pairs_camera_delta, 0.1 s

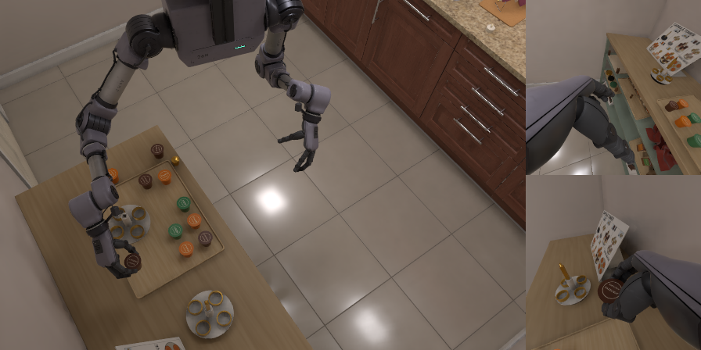R -390 263 1445, 58 44 69, -6 86 -50, 36, tips 14 21 124, 23 72 125, 5 72 125, -12 42 56, -28 40 51. L 91 -70 1664, -70 53 48, -50 -84 20, 96, tips 15 12 123, 26 -105 124, 5 -106 125, -16 -106 122, -40 -102 103. Base. Camera 1614, 2 -50 -87

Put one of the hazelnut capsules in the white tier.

R: position x=+0 y=+0 z=+0 rotation rx=-0.1 ry=+0.0 rz=+0.1 grip=-15 thumb thumb_x=+1 thumb_y=+13 thumb_z=-2 index index_x=-1 index_y=-6 index_z=-1 middle middle_x=+0 middle_y=-6 middle_z=-1 ring ring_x=+0 ring_y=+0 ring_z=+0 little little_x=+0 little_y=+0 little_z=+0 | L: position x=+0 y=+0 z=+0 rotation rx=-0.1 ry=+0.0 rz=+0.0 | base forward=+15 left=-4 turn_left=+2.0
